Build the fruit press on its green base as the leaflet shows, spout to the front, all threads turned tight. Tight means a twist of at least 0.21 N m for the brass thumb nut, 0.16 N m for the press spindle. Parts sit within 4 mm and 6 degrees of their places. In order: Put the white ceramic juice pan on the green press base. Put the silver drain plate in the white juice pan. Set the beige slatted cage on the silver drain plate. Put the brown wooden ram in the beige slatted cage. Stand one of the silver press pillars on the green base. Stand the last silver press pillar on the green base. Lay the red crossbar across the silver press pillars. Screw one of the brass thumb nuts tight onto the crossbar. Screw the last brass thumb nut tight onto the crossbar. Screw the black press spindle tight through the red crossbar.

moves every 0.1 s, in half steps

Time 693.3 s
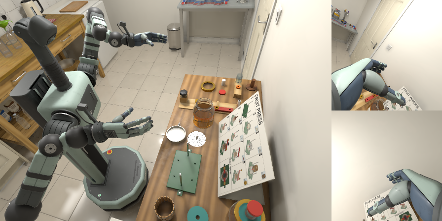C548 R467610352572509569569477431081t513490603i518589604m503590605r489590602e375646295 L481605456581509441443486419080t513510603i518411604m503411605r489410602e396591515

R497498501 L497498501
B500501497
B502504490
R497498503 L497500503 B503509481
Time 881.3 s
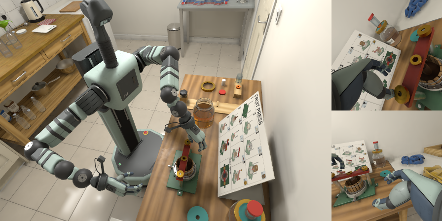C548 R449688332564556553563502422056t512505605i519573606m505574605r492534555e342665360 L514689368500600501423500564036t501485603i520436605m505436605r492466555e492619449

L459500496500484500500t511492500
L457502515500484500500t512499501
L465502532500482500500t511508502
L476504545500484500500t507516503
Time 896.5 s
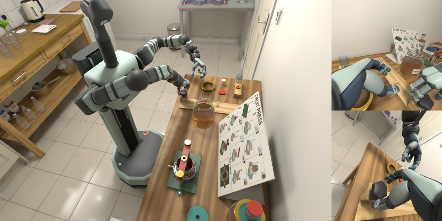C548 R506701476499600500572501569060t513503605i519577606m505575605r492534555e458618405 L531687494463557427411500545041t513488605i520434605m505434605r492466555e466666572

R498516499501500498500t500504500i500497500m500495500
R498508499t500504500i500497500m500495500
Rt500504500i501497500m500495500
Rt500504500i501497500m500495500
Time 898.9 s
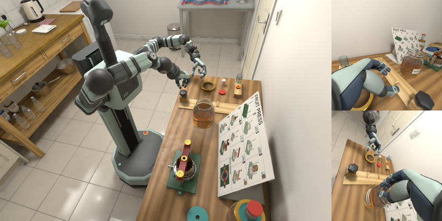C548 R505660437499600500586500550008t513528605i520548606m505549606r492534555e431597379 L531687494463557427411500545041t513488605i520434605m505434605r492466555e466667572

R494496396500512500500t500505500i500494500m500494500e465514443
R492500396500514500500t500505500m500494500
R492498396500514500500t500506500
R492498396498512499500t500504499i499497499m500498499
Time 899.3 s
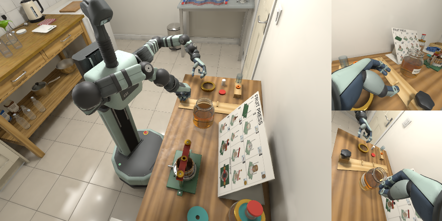C548 R503659414499600501591500542000t513533605i520542606m505543606r492534555e422600367 L531687494463557427411500545041t513488605i520434605m505434605r492466555e466666572

R493498398498512499500t501512496i498494498m500494497r500500499
R493500398500514500500t501513494i498493497m500493496r500500497
R492502396500514500500t501511496i498495498m500495497
R493504394500514500500t500503499i499499499m499499499e473522469
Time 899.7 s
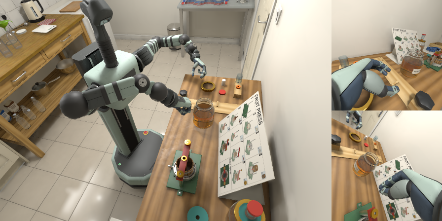C548 R502660391499600501595500532000t513536604i520541605m506541605r492534553e414603359 L531687494463557427411500545041t513488605i520434605m505434605r492466555e466666572

R493508398500514500500r500500498
R493516398500514500500i500498499
R492520400498512499500r500501498
R491524410498512499500
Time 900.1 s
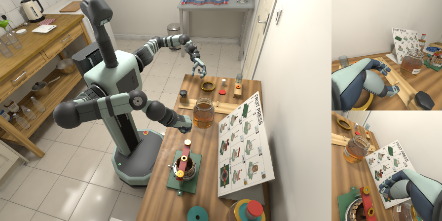C548 R501663369499600501597500523000t513536604i520542605m505542605r492534551e409607354 L531687494463557427411500545041t513488605i520434605m505434605r492466555e466666572

R493528423500510500500
R496528446500506500500
R496526469498504499500
R496520486r500500501
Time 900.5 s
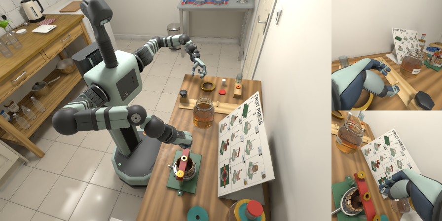C548 R500669356499600501598501517000t513536604i520542605m505542605r492535550e408611351 L531687494463557427411500545041t513488605i520434605m505434605r492466555e466666572

R498516495500502500500
R499510497
R498506499
R496504499
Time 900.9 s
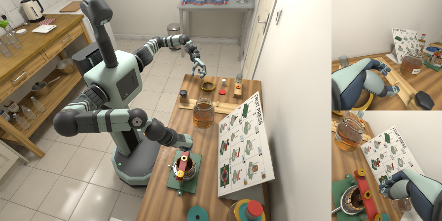C548 R501672355499600501599501516000t513536604i520542605m505542605r492535551e408612350 L531687494463557427411500545041t513488605i520434605m505434605r492466555e466666572

R496504501
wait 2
R498498499
hold
R497498501
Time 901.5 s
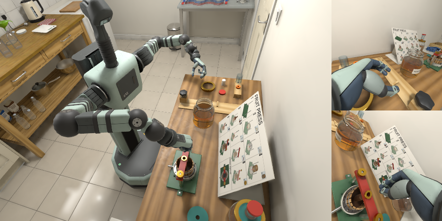C548 R501672356499600501599501516000t513536604i520542605m505542605r492535551e408612350 L531687494463557427411500545041t513488605i520434605m505434605r492466555e466666572

R498498512500498500500t500493501i501508502m501509502r500500501
R499498527500496500500t500474502i503525503m501526503r500499503
R499500552500492500500t500463501i500538500m501535501r500499504
R501498577500490500500t500466499i501531499m500532499e513498505
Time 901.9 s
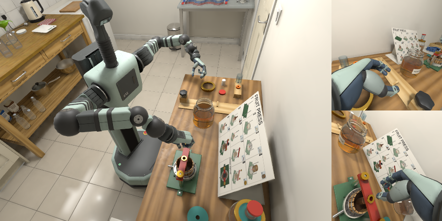C548 R501672362499600501598501520036t513515607i523564608m506564608r492534554e409612351 L531687494463557427411500545041t513488605i520434605m505434605r492466555e466666572

R501498594501488498500i498520497m500520497
R503500601500488500500i498508498
R502500602500486500500
R502498604500486500500t500499500
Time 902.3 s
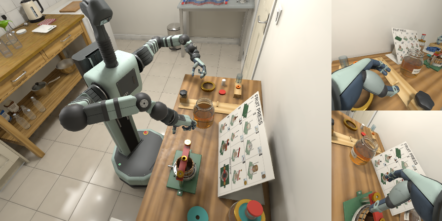C548 R502672383499600500596501529076t513495605i520583605m506583605r492534555e414609354 L531687494463557427411500545041t513488605i520434605m505434605r492466555e466666572

R502498604500486500500
R502498602500486500500
R502500602501486498500
R501500602501486498500e545492535
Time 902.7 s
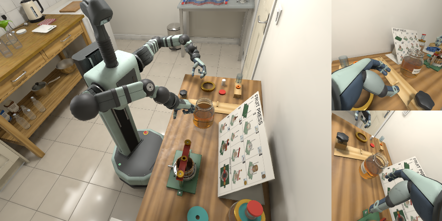C548 R503672406499600500592501539076t512495605i520583605m506584605r492534555e423605362 L531687494463557427411500545041t513488605i520434605m505434605r492466555e466666572

R501500602500486500500e548494540
R501498602502488501500
R502498604502488501500
R502500602500486500500
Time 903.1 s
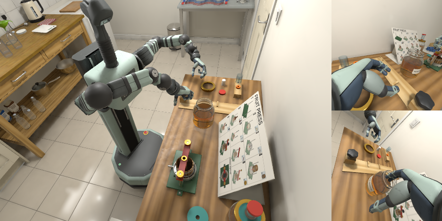C548 R504672426499600500588501547076t512495605i520583605m506584605r492534555e433603372 L531687494463557427411500545041t513488605i520434605m505434605r492466555e466666572

R502506602501486498500
R502512602501486498500
R500524597500486500500
R501536594500486500500e550522562
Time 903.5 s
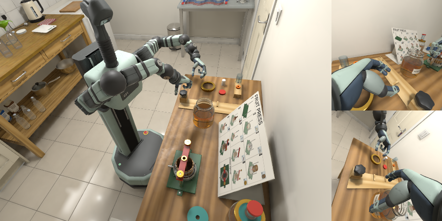C548 R505675451499600500582501557076t512495605i520583605m506584605r492534555e443603386 L531687494463557427411500545041t513488605i520434605m505434605r492466555e466666572

R501548587501486498500e552532558
R501556581501486498500e547536559
R501556570500488500500
R499554559500490500500
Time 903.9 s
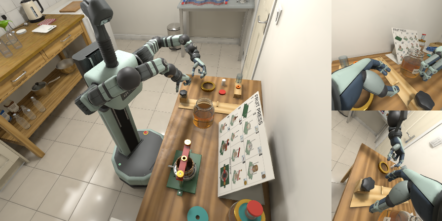C548 R506687469499600499576501565076t512495605i520583605m506584605r492534555e453610399 L531687494463557427411500545041t513488605i520434605m505434605r492466555e466666572

R498544537
R498534518501496498500
R499522508
R499516504
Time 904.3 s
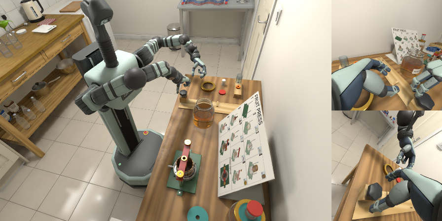C548 R506695475500600500574501568076t512495605i520583605m506584605r492534555e457615404 L531687494463557427411500545041t513488605i520434605m505434605r492466555e466666572

R497510501
R496506499
R496504499
hold
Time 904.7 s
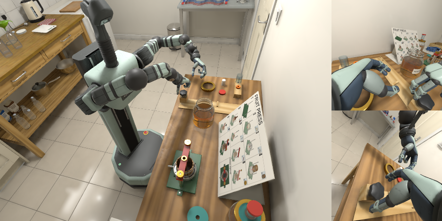C548 R506697475499600499574501568076t512495605i520583605m506584605r492534555e457616404 L531687494463557427411500545041t513488605i520434605m505434605r492466555e466666572

R498500499
hold
hold
R498506499t500501500i500497500m500497500
R498514499501500503500t500505500i500494500m500494500
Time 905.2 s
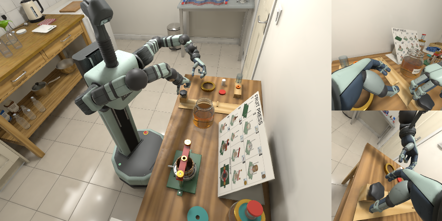C548 R506698475500600500574501568075t512495605i520583605m506583605r492534555e458616404 L531687494463557427411500545041t513488605i520434605m505434605r492466555e466666572

R498520499t500508499i500494500
R498524499500500500500t500509499i500494500m500494500
R497520501t500503499m500495500
R497514501t500502500m500499500
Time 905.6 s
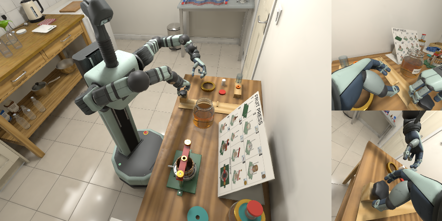C548 R506703476499600500574501568059t513504604i520575605m506576605r492534555e459619405 L531687494463557427411500545041t513488605i520434605m505434605r492466555e466666572

R498506499m500498500
Ri500499500
Rt500501500
hold
Rt500502500i500498500m500498500
Rt500506500i500494500m500495500
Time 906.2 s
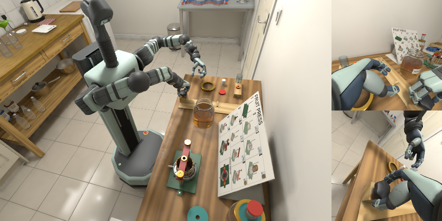C548 R506704476499600500574501568055t513505604i520573605m506573605r492534555e459620405 L531687494463557427411500545041t513488605i520434605m505434605r492466555e466666572

hold
Rt500506500i500495500m500495500
Rt500505500i500495500m500495500
Rt500499500i500495500m500495500
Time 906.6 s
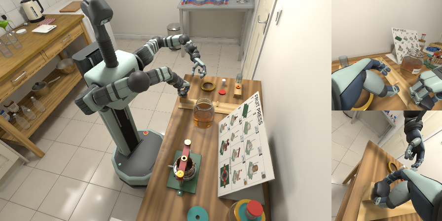C548 R506704476499600500574501568045t513510604i520567605m506568605r492534555e459620405 L531687494463557427411500545041t513488605i520434605m505434605r492466555e466666572

Rt500501500i500499500m499500500
Rt500510500i500497500m500497500r500500499
Rt501520498i499494500m500494499r500500497
Rt502523496i499490499m500490498
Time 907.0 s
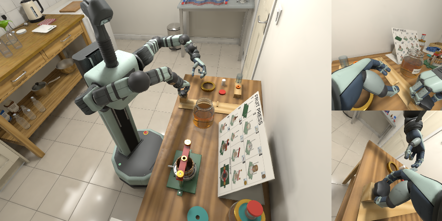C548 R506704476499600500574501568043t513512605i520567605m505567605r492534554e459620405 L531687494463557427411500545041t513488605i520434605m505434605r492466555e466666572

hold
Rt502522495i499487498m500487497r500500498
Rr500500498
Rr500500498
hold
R496498499m499489497r500500498
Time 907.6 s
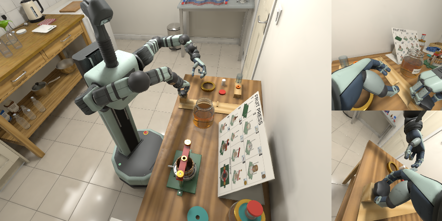C548 R506704476499600500574501568042t513512605i520566606m506566605r492534550e459620405 L531687494463557427411500545041t513488605i520434605m505434605r492466555e466666572

R496486499
R498470499
R498450499m500489497r500501499
R496432494e484470490
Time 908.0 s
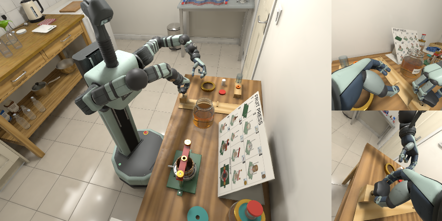C548 R507696475499600500574501568041t513512604i520566606m505566605r492534548e458616405 L531687494463557427411500545041t513488605i520434605m505434605r492466555e466666572

R493424477500504500500
R494420451500508500500r500501499
R493422434500512500500
R494426426500512500500
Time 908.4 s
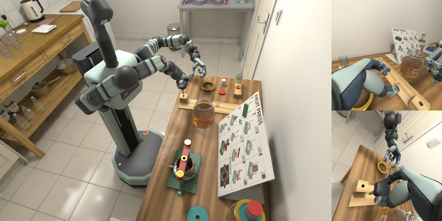C548 R506679464499600500578501562041t513512605i520566606m505566605r492535547e450607396 L531687494463557427411500545041t513488605i520434605m505434605r492466555e466666572

R493434417500514500500
R493442411500514500500
R494456403500514500500
R493470398500514500500e456496438
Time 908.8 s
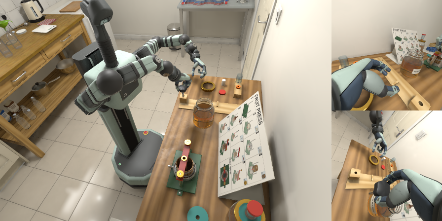C548 R505668444499600500584501554041t513512605i520566606m505566605r492535547e439601383 L531687494463557427411500545041t513488605i520434605m505434605r492466555e466666572

R492482396500514500500e457504436
R493492394500514500500e457508441
R493498394500514500500
R492498396500514500500
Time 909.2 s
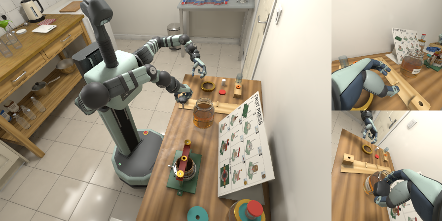C548 R504667421499600501590501544041t513512604i520566606m505566605r492535547e429602369 L531687494463557427411500545041t513488605i520434605m505434605r492466555e466666572

R492498396498514499500
R493498394498514499500
R493498394500512500500
R493498392500512500500e464520464
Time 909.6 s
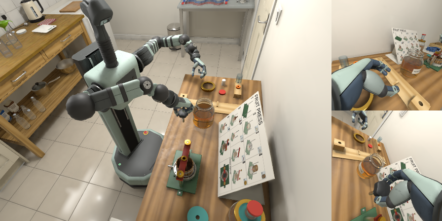C548 R503667398499600501594500535041t513512604i520566606m505566605r492535547e419605360 L531687494463557427411500545041t513488605i520434605m505434605r492466555e466666572

R493498394500514500500e467520467
R491498393500514500500e469518474
R493498394500514500500
R492498396500514500500
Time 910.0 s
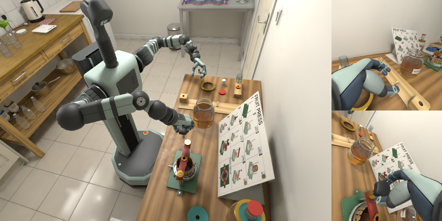C548 R501667374499600501597501525041t513512604i520566606m505566605r492535547e411609354 L531687494463557427411500545041t513488605i520434605m505434605r492466555e466667572

R492500402498512499500
R492502413498510499500
R495508437500508500500
R495516458500506500500
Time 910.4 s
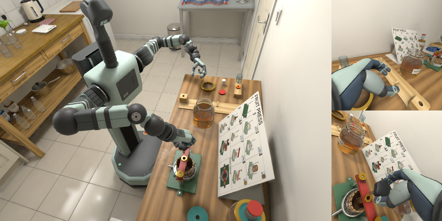C548 R500668358499600501598501518041t513512604i520566606m505566605r492535547e408611351 L531687494463557427411500545041t513488605i520434605m505434605r492466555e466667572

R496518480
R497514490498502499500
R497510497
R498506499
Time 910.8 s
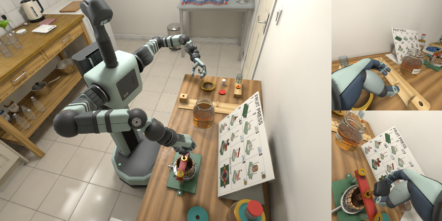C548 R500672355499600500599501517041t513512604i520566606m505566605r492535547e408613350 L531687494463557427411500545041t513488605i520434605m505434605r492466555e466667572

R497504501
R497502501
hold
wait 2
R498500499502500501500
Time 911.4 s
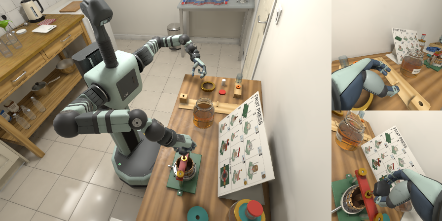C548 R500672356499600500599501517041t513512604i520566606m505566605r492535547e408613350 L531687494463557427411500545041t513488605i520434605m505434605r492466555e466667572

R497502497504500501500
R496506499
R496508499
R498510499
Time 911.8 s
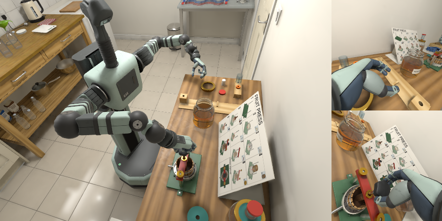C548 R500674355498600502599501517041t513512604i520566606m505566605r492535547e408614350 L531687494463557427411500545041t513488605i520434605m505434605r492466555e466667572

R498510499
R497510501
R496510501
R496510499
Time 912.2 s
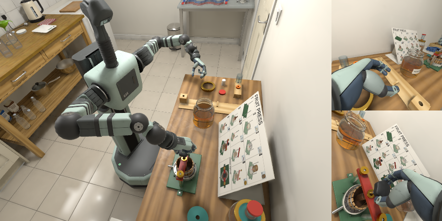C548 R500676355498600502599501517041t513512604i520566606m505566605r492535547e408615349 L531687494463557427411500545041t513488605i520434605m505434605r492466555e466667572

R498510499
R497510501
R497510501
R496508499
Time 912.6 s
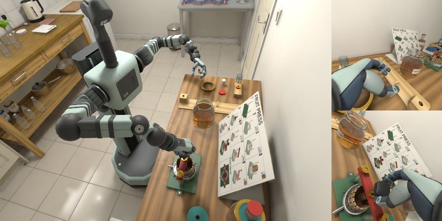C548 R500679355498600502599501517041t513512604i520566606m505566605r492535547e409616349 L531687494463557427411500545041t513488605i520434605m505434605r492466555e466667572

R496508499500504500500
R498506499500512500500
R498504499500520500500e501506496
R497502501500528500500
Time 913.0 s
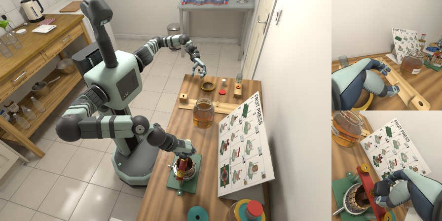C548 R500681355498600502600501509041t513512604i520566606m505566605r492535547e409617348 L531687494463557427411500545041t513488605i520434605m505434605r492466555e466666572

R497502501500534500500t500522495m501489497r500501499
R497500501500536500500
R498502499500536500500
R496502499500536500500
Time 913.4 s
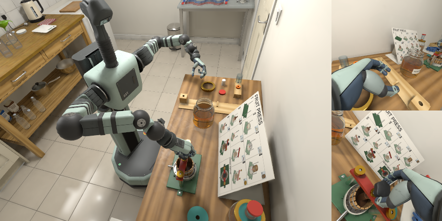C548 R500681355499600502598501483042t511512604i521566605m506566605r492536547e410615349 L531687494463557427411500545041t513488605i520434605m505434605r492466555e466666572

R496502499500536500500t504523496i498489498
R496502499500534500500
R496502501500528500500
R496502501500520500500
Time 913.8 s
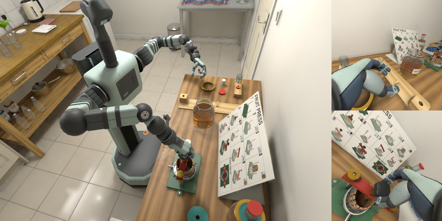C548 R500681355500600502591501459042t512512605i520566605m506566605r492536546e413613352 L531687494463557427411500545041t513488605i520434605m505434605r492466555e466666572

R497502501500512500500
hold
hold
R510500497499488502500t503519496i498490498m499491498
